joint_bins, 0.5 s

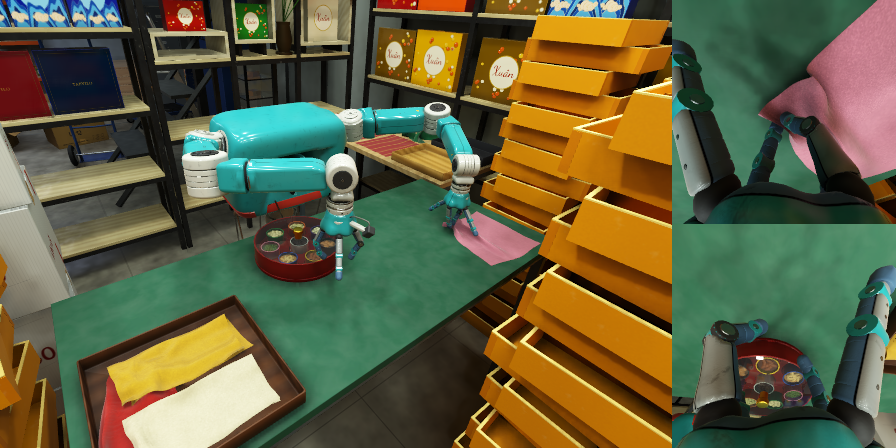R joints 99 41 -75 77 -81 93 1, 542 -130 131, 0 0 -100, -57 -82 0, 50, tips 0 -32 123, 94 0 110, 0 32 123, -92 0 112. L joints 82 77 -84 95 -83 76 124, 494 396 23, -1 1 -100, 0 100 1, 0, tips 0 3 124, 96 0 109, 0 -8 128, -94 0 111. Torso joints 316. Base. Camera 1097 -560 648, -68 52 -52, 59 81 4

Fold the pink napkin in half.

127 128 128 128 127 127 128 102 128 128 128 128 128 128 128 128 128 128 128 128 135 117 125 141 125 128 153 0 128 117 118 121 128 133 128 143 109 136 128 134 130 128 128 128
